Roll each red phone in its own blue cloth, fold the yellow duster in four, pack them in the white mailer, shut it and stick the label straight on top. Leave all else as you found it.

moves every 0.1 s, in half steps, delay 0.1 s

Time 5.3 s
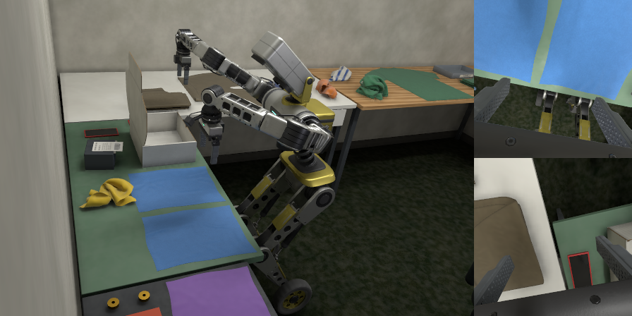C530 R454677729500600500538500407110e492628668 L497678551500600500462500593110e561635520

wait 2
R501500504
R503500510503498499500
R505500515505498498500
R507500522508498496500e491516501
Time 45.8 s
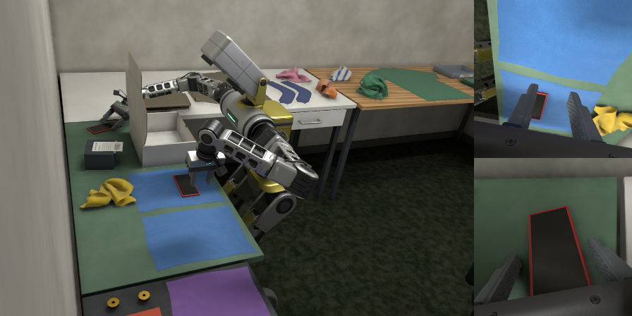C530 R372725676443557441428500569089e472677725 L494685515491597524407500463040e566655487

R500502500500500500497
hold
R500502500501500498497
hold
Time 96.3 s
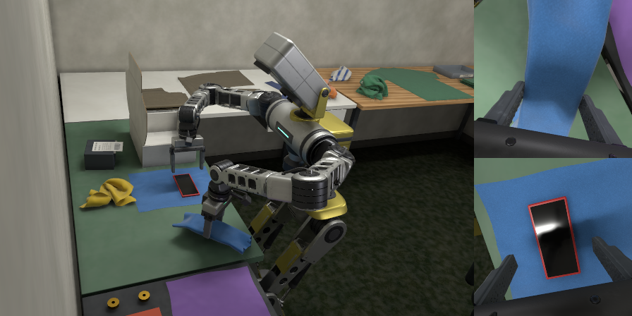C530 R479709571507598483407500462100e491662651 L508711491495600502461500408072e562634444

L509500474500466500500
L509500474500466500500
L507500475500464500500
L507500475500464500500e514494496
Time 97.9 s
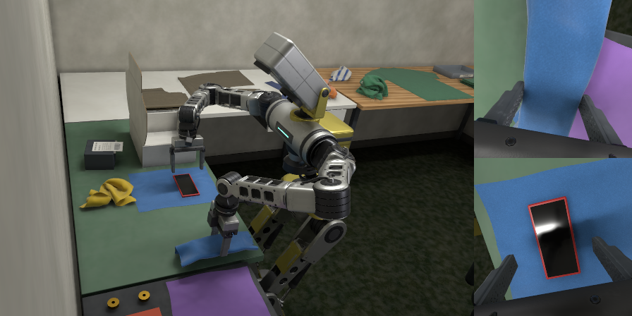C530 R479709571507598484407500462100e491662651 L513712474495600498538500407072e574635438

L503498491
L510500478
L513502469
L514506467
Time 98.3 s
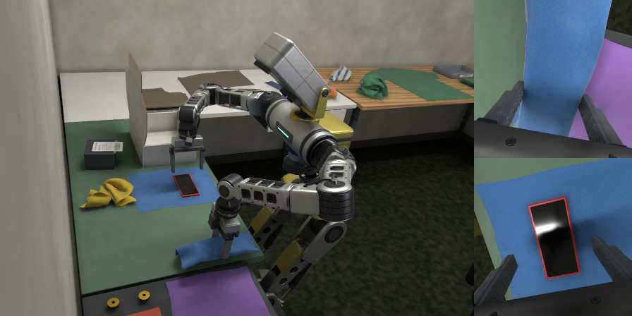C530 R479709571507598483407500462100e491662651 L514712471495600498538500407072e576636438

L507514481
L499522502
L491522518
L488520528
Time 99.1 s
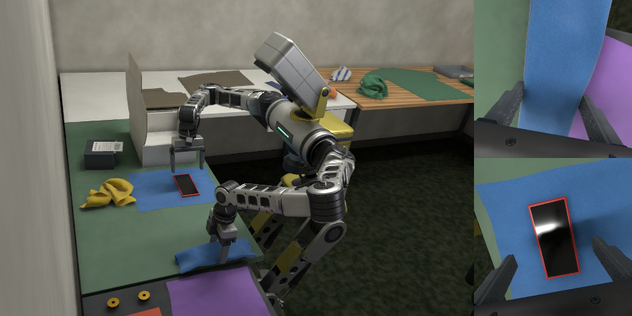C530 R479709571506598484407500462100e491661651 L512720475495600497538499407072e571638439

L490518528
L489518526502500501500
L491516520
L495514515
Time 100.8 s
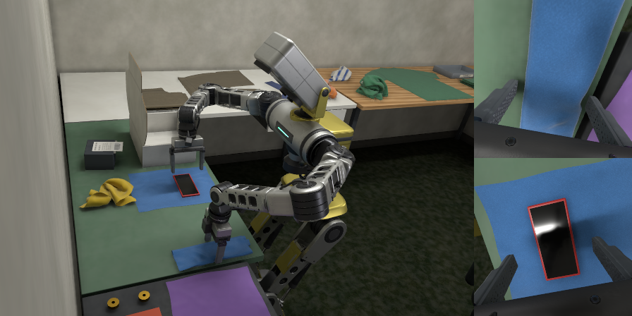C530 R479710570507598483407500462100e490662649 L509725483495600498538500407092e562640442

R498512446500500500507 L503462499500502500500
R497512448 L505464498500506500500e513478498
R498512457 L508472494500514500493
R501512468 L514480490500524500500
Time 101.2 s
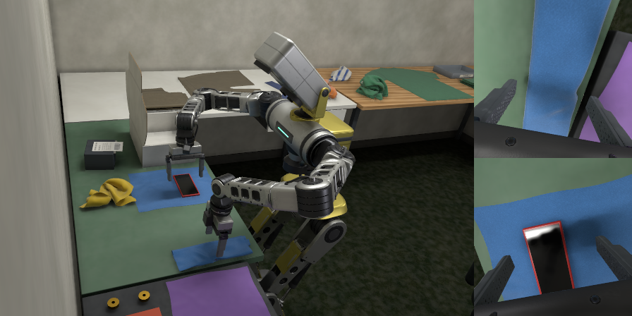C530 R478712559507598484407500462110e486664639 L510718483495600498536500407094e565637442

R504514476 L520486486499530502494
R505514480 L522490487499532502500
R505512480 L522490487499534502494
R502512482 L521490484499534502500
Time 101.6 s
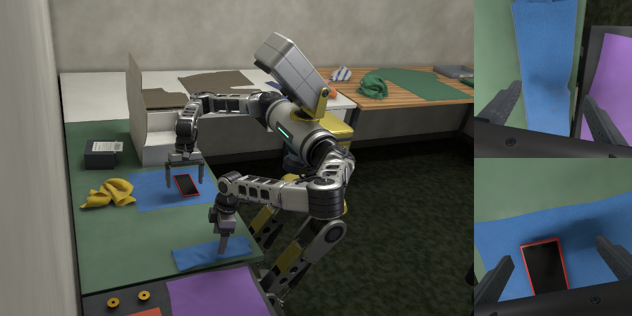C530 R479715554507598484407500462110e484666634 L514714480493600499516500401081e571636439

R503514480 L521490484499534502495
R504514482 L522490487501534503500
R504514482 L522490487501534503494
R505514480e496502482 L522490485499534502500
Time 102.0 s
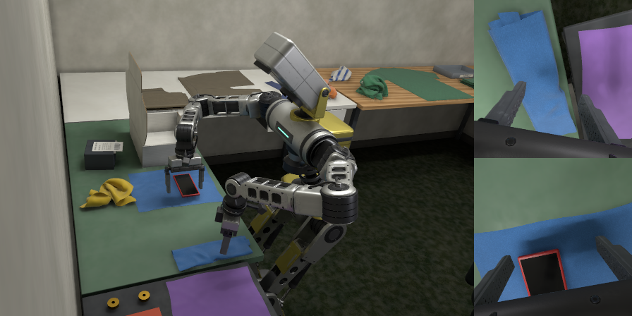C530 R479717550507598484407500462110e483668630 L517712478492600501492500400070e579637437

R502512482e496500482 L522492487499534502495
R502510484 L522494487499534502500
R504510489 L524494487501534503495
R502510494 L523496489502534501500
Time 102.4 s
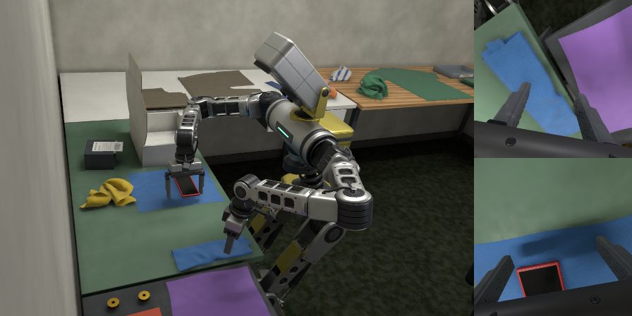C530 R480721545507598484407500462110e482669626 L523710474490599504464500407059e588638435

R501508498 L525498490502534501495
R500508500 L525500490501534503500
R500506500 L526500488501534503495
R499506502 L526498488502534501500
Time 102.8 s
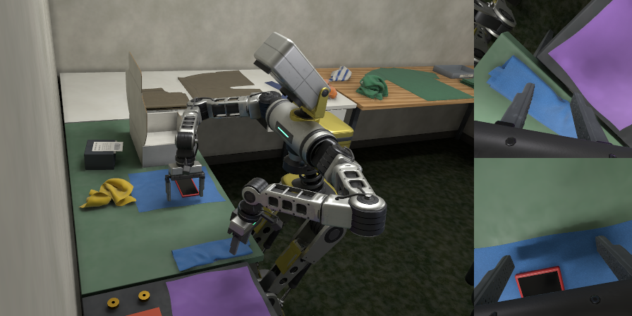C530 R480723545507598484407500462110e482670626 L528710472490599508441500419049e596641434

R499508502 L525498490504534501495
R500508500 L525500490503534503500
R500506500 L527500489501534503495
R500506500 L527500489502534501500
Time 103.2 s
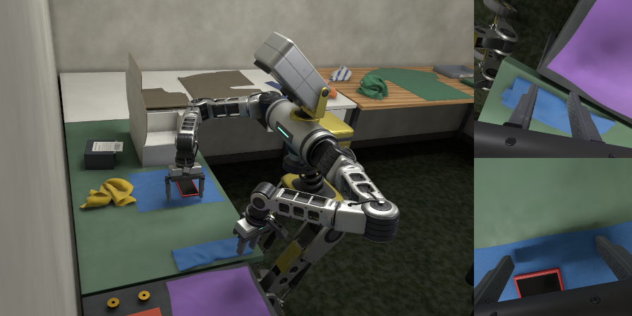C530 R480724545507598484407500462110e483670626 L534709469491599512422500437039e604644434

R500508500 L524500492502532501496
R500508500 L520500490502528501500
R500508500 L515500493502520501500
R500508500 L508500496500510500500
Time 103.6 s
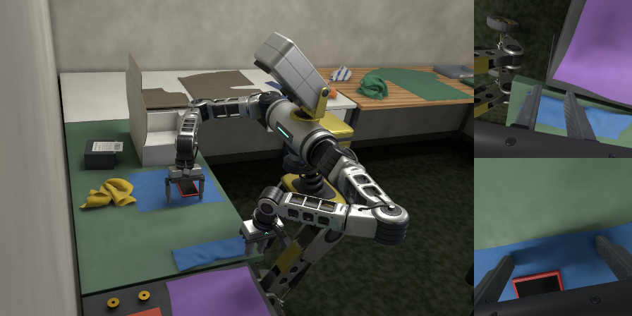C530 R480726545507598484407500462110e483671626 L539709467493599515409500458030e611647435

R500508500 L503500499500504500500
hold
R500504500 L500500500500500500500
hold
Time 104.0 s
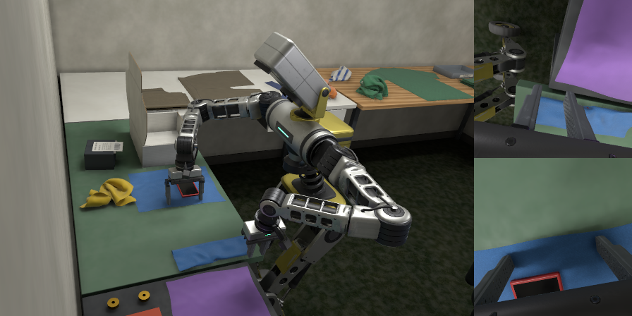C530 R480727545507598483407500462110e483671626 L540709466493598516407500462030e612647435

hold
R503504492
R505504485
R511504476
R513504471
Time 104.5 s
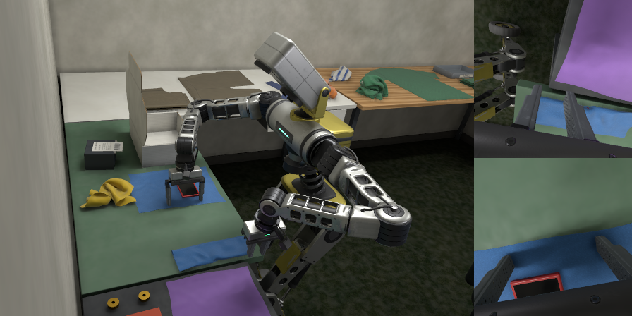C530 R481727543507598484407500462110e483672624 L540709467494598516407500462030e612647435

R513504469
R514504467
R514504467
R514504467
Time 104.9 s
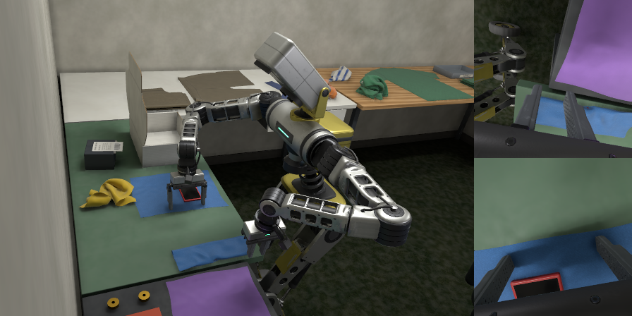C530 R484727537507598484407500462110e482672618 L540709467494598516407500462030e612647435

R512504472
R509504480500500500500
R504504489
hold
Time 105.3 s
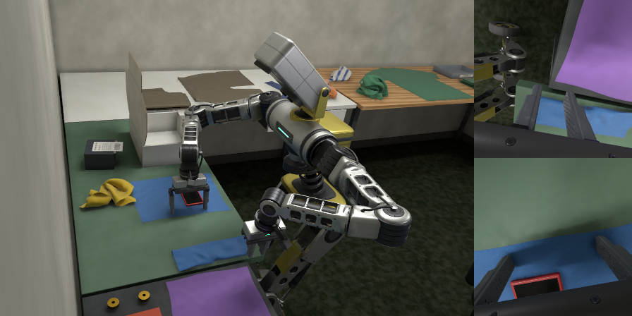C530 R486727531507599484407500462110e482673612 L540709467494598516407500462030e612647435

hold
hold
R505504491
R509504482
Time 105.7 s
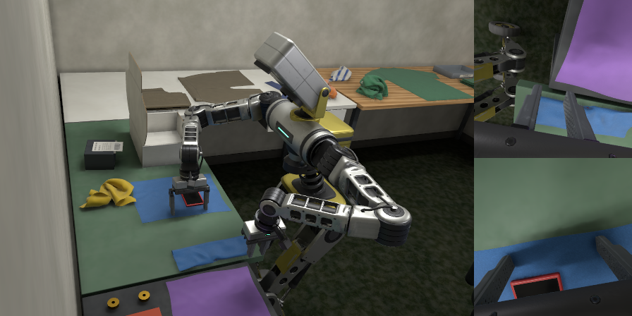C530 R486727531507599484407500462110e482673612 L540709467493598516407500462030e612647435

R513504469
R517504459
R518504455
R518504455
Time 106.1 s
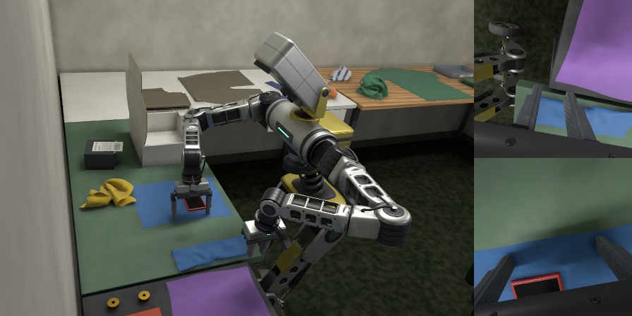C530 R489727524507599484407500462110e482673606 L540709467494598516407500462030e612647435

R520504456
R520504456
R518504455
R517504457
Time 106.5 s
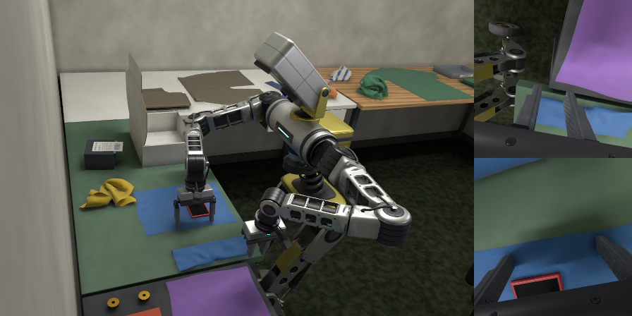C530 R493727514507599484407500462110e484674596 L540709467494598516407500462030e612647435

R515504465
R511504474
R507504487
hold
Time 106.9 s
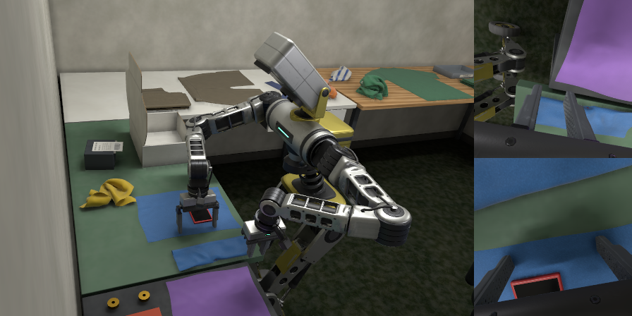C530 R495727508507599484407500462110e485673589 L540709467494598516407500462030e612647435

R501504498
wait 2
R500500500
R500494500
R500484500
R501476503500500500492 L499500502
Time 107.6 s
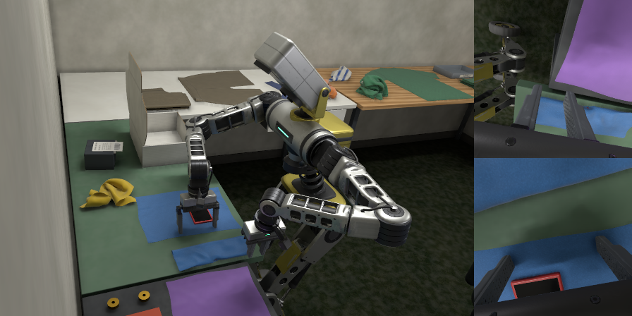C530 R495726508507599484407500462110e486673588 L540709466494598516407500462030e612647435

R503474516 L497500514
R503476533500500500483 L492502527
R507480558 L484502545e464478494
R509484577500500500481 L481502559e447472494
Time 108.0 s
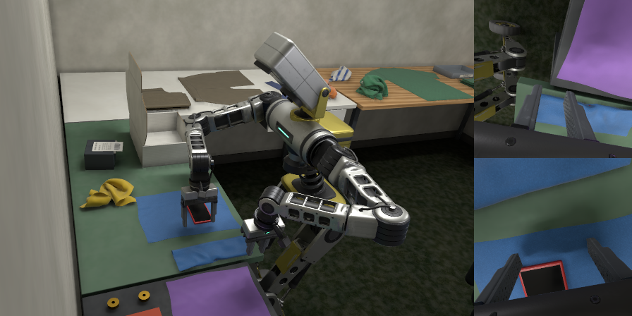C530 R496721511506598484407500462085e484671592 L540709469494598516407500462030e610647435

R512486587 L478502567e438472495
R513488589501500498482 L479504571e429476498
R512490591 L477504570e423478502
R513490589500500500489 L476506572e419474507
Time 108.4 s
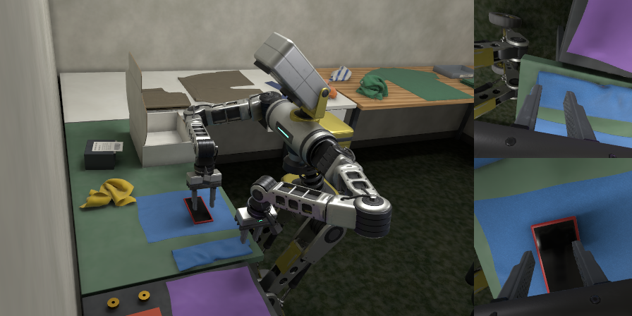C530 R498718529506598484407500462048e481670609 L535710483494599516407500462030e596641434

R516496586 L478510575
R516502580503500499496 L476514579
R517508572 L477518583
R518512568501500498497 L477522583
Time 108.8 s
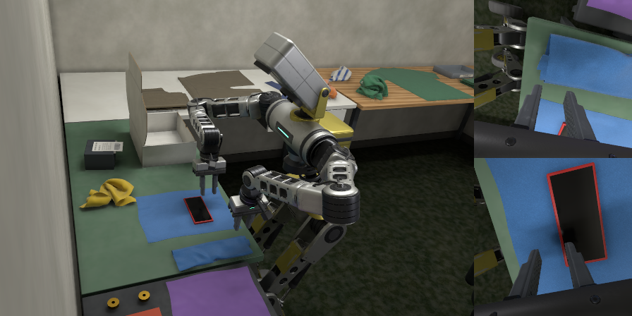C530 R502717548506598484407500462033e483670627 L530712500494599516407500462030e576636437

R517516559 L477526577e406502543
R514516550 L478528567e419506543
R511516536 L484528550
R507516522 L488524534
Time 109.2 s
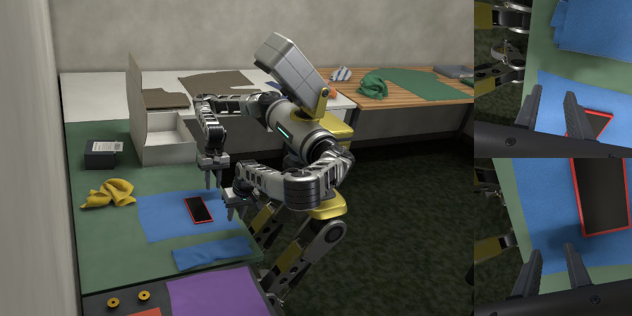C530 R505720561507598483407500462030e487670641 L525718517494599516407500462030e555637447

R505512510 L493518519
R502508505 L497514509
L499508504
hold
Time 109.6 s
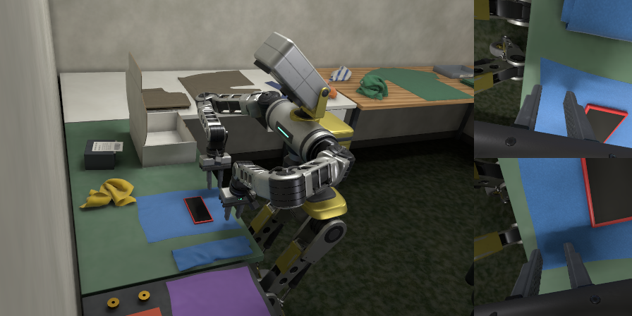C530 R506722564507598484407500462030e489670644 L524722522494599516407500462030e549640451

hold
hold
R502506501 L502504501
R506510502 L502510501
R507516505 L504516501
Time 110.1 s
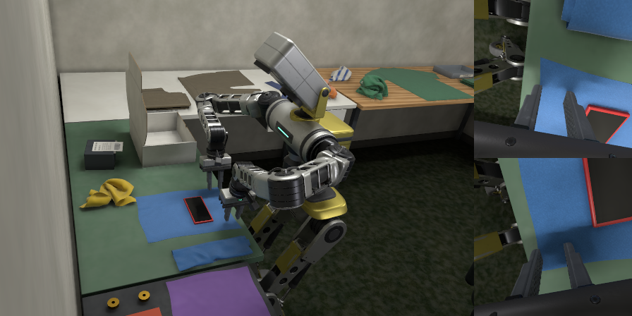C530 R507723564507598484407500462030e489670644 L524723522493599516407500462030e549640451

R507518505 L504518501
R506514502 L502514501
R502510501 L502510501
R502506501 L500506500
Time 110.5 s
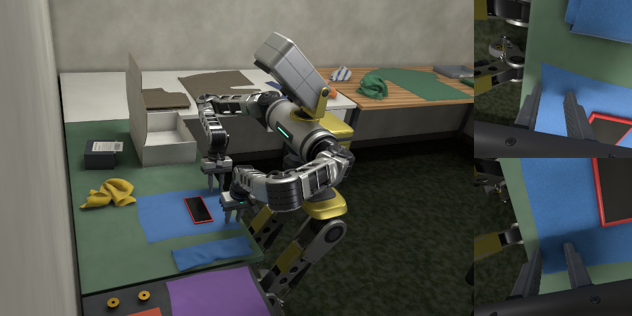C530 R508726565507598484407500462030e490672645 L524726522494599516407500462030e548642451

R500504500 L500504500
R500504500500500500497 L500502500500500500497
hold
hold
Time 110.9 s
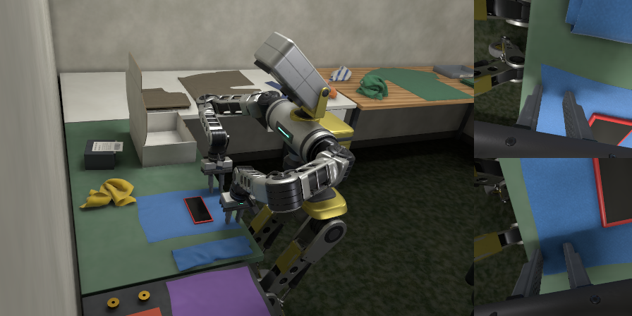C530 R508727565507598484407500462027e490672645 L524727522493598516407500462028e548643451

hold
hold
hold
R500502500500500500495 L500502500500500500495
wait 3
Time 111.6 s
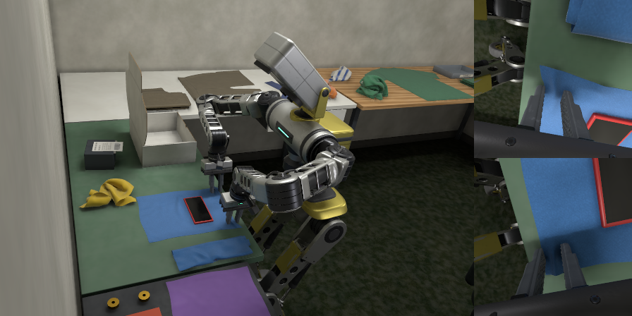C530 R508727565507598484407500462022e490672645 L524727522494598516407500462023e548643451

R500504500500500500495 L498502499500500500495
R498504499
R498502499502500501495 L496502499500500500494
R496502499
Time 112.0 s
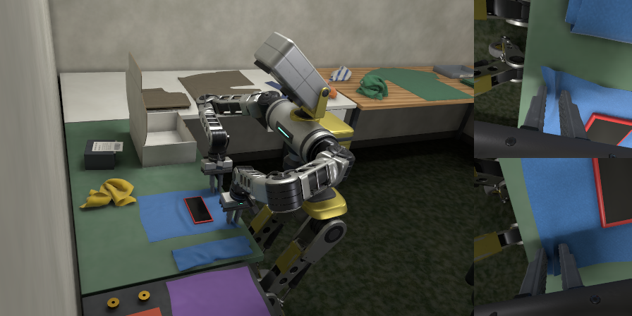C530 R508727565507598483407500462017e490672645 L524727522494598516407500462018e548643451

R496504499500500500496 L496502499500500500497
R496502499 L495502496
R496502499500500500497 L497502497500500500497
L496502499
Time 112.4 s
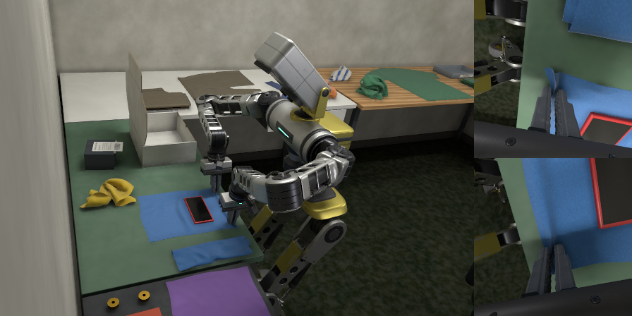C530 R507727565507598484407500462007e490672644 L524727522494598516407500462008e548643451

R496504501 L496502499500500500497
R494504500 L496502499
R494504500500502500497 L497502497
R496504499 L497502497500500500504
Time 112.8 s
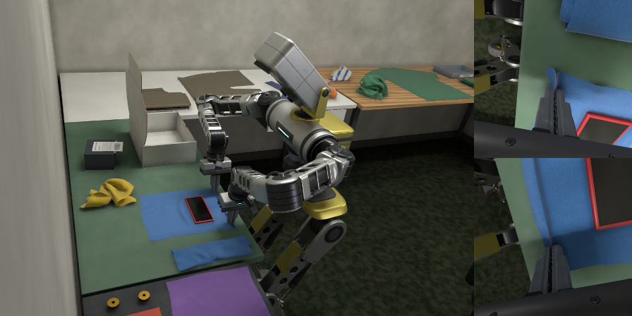C530 R507727565506598484407500462002e490672644 L523727522494598516407500462002e548643451

hold
R498504499500500500504
hold
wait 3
R497498501 L498496499
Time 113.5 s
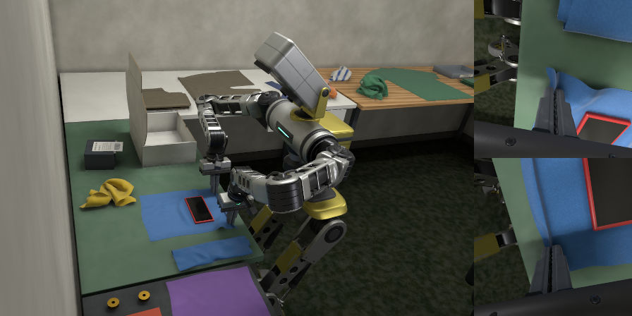C530 R506727564506598484407500463002e490672644 L523727522494598517407500462002e548643451

R496490501 L496490499
R492478497 L495478496
R489468496 L493468495
R484464492 L487466495e506472500
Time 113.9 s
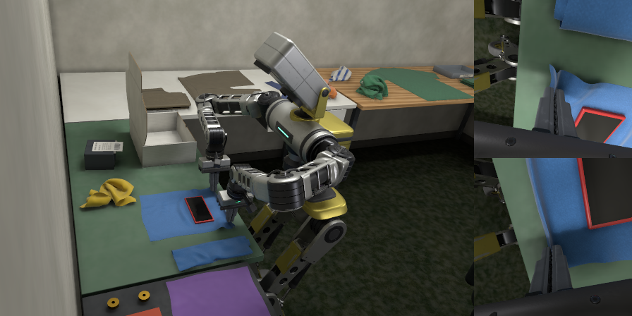C530 R505723564506598483407500463002e490671644 L522723521494598516407500462002e549641450

R478466490 L479468493
R472470488 L472470488
R470474489 L469474487
R467480486e491482490 L467480486
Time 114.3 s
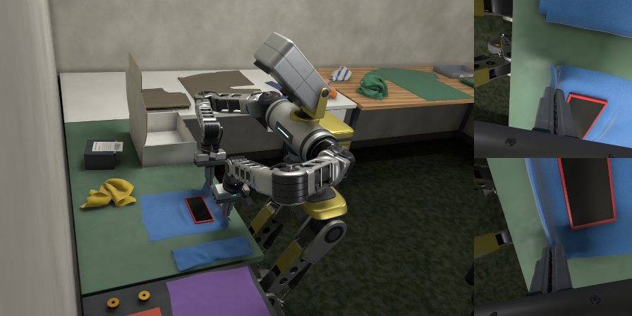C530 R501717562506598484407500463002e488668643 L518717520494598516407500462002e551637450

R465486485 L465486485
R463494485 L463492485
R461500484 L463500485
R463510485 L463510485
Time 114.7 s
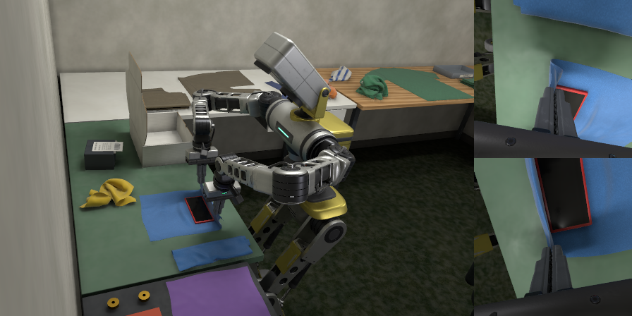C530 R492714559507598484407500463002e486665640 L509714516494598517407500462002e551636450

R465518485 L465518485
R468524489 L469524487499500502500
R474528489 L472528488
R478532490 L478530490
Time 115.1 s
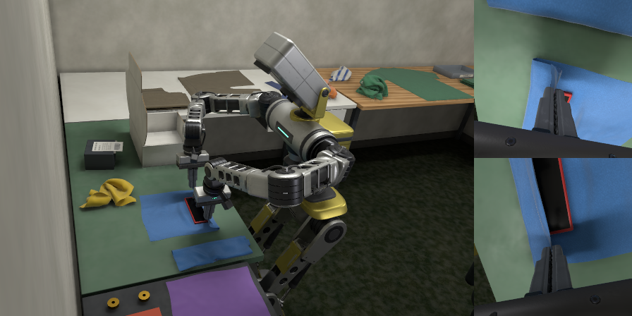C530 R485718556507598484407500463002e485667637 L502718513493598516407500462002e549639451

R481532493 L482532491
R487524495 L487524495
R492516497 L492516497
hold
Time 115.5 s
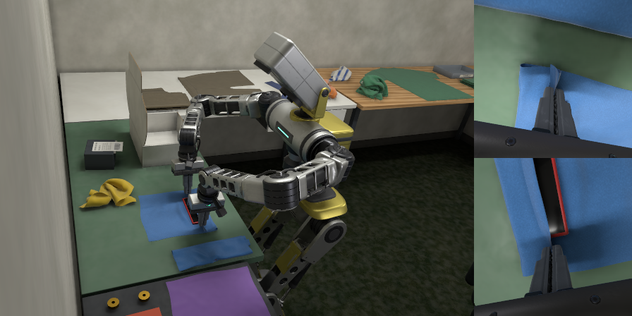C530 R481724554507598484407500463002e485669635 L498724512493598516407500462002e546643452

hold
L500500500
hold
R500500500500500500510 L498500499500500500510
R498500499500500500505 L498500499500500500505
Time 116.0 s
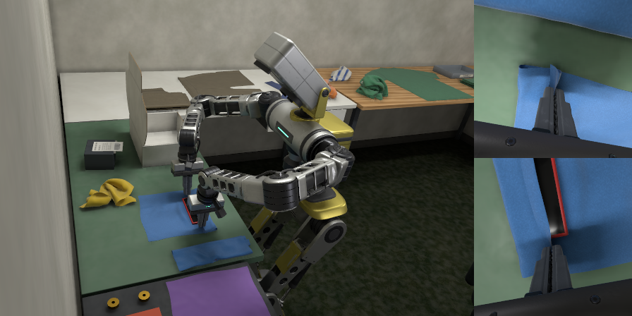C530 R481724554506598484407500463003e485670635 L498724512493598516407500462003e546643453

L498500499
R496500499500500500510 L498500499500500500504
R496500499500500500519 L496500499500500500519
R494500498 L494500498
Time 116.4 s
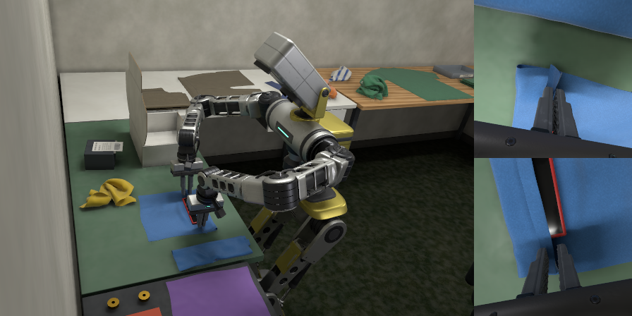C530 R481724554506598484407500463022e485670635 L498724511493598516407500462019e546643453

R495500496500500500505 L494500498500500500505
R489498494 L489498496
R481496493 L481496493
R471492487 L471492487
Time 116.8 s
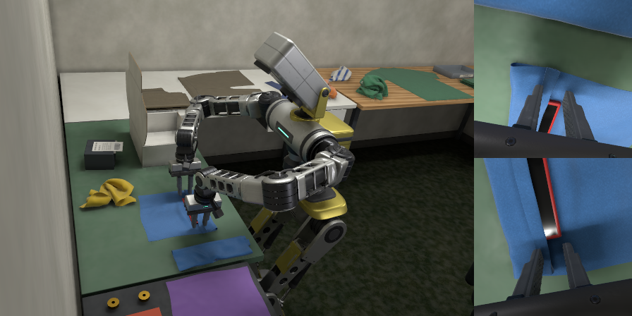C530 R479724553506598484407500463028e485670634 L495724511493598516407500462028e546644453

R462488482 L461488484
R448482479 L449482477
R438478476 L439478474
R435482473 L435484473e477498524
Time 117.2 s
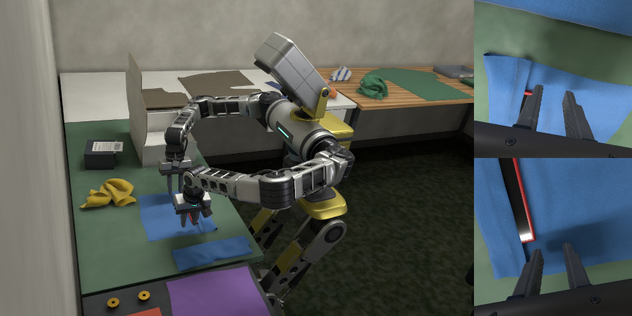C530 R469721549507598484407500463028e483668629 L486721507493598516407500462028e544644455

R434490472 L432492471
R431502473 L429500473
R434512472 L433510474
R445512476 L447512477
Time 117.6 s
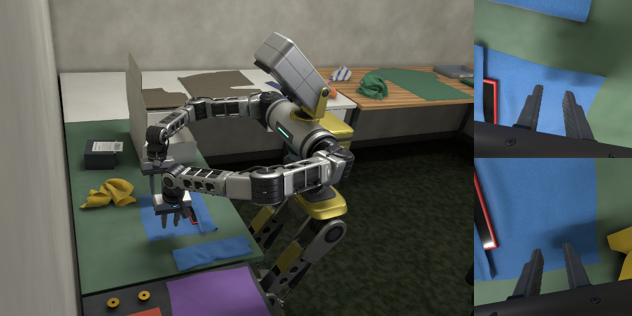C530 R454720543507598484407500463028e481667619 L471720501494598517407500462028e538646461

R461508484 L462510482
R479504493 L480504491
L494502498
hold
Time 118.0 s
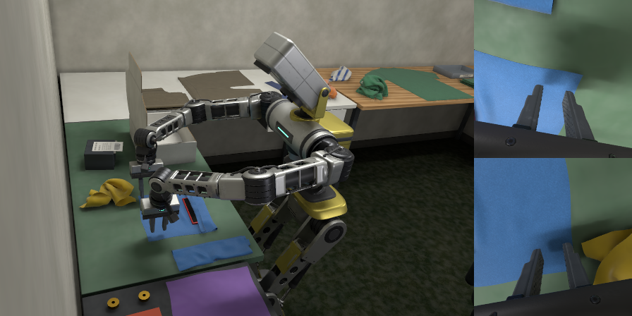C530 R447721540507598484407500463028e480666612 L464721498493598517407500462028e534650466

hold
R498504499 L496504499
R495508496 L491508497
R492514493 L487512495
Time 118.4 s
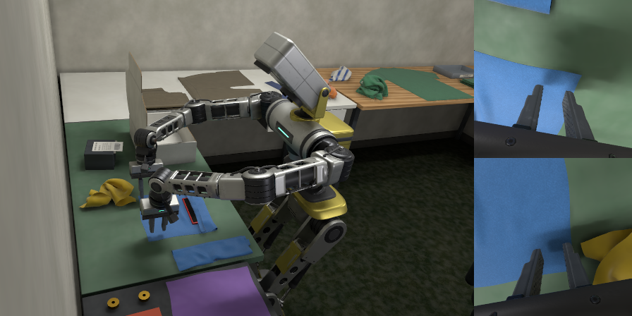C530 R447722540506598484407500463028e480667611 L463722497493598516407500462028e534650466

R492518493 L485516495
R492516493 L487518495
R493514495 L489514496
R496512499 L492510497
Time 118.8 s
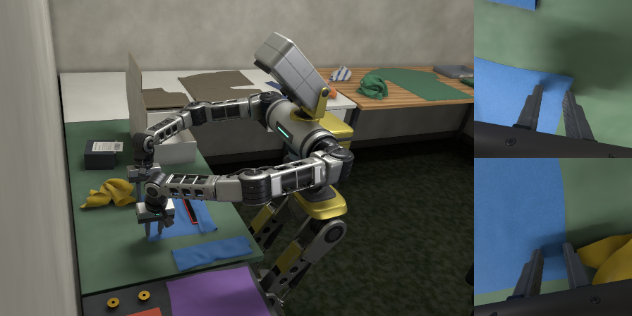C530 R445725539507598484407500463028e480668609 L460725496493598516407500462028e532653470

R498508499 L498508499
R501506498 L500506500
L500504500
hold
